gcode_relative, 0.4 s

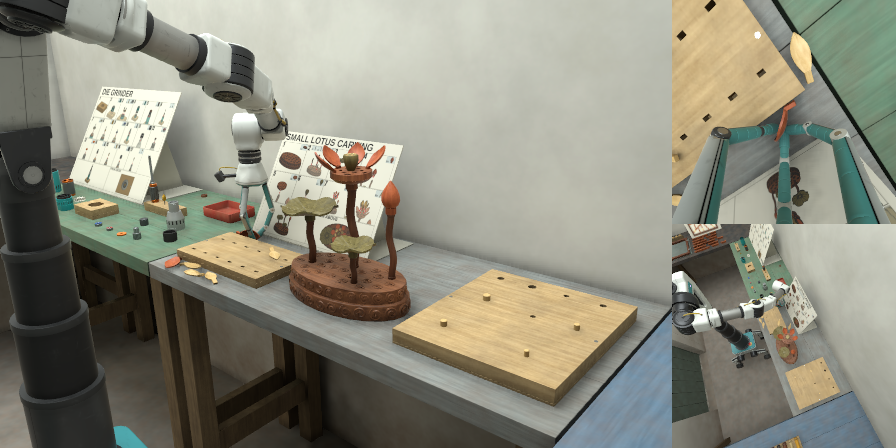R 571 97 14, -2 -1 -100, 89 46 -3, 4, tips 0 -15 199, 8 4 198, 0 1 198. Base. Camera -303 -1208 543, 63 71 -31, 74 -68 -4

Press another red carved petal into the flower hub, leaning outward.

G91 G1 X0.0 Y0.3 Z11.1 A0.0 B0.0 C0.0 S0.5
M100 (thumb) 0.0 2.5 -0.6
M100 (index) -2.1 -1.2 -0.6
M100 (middle) 2.3 -1.0 -0.4
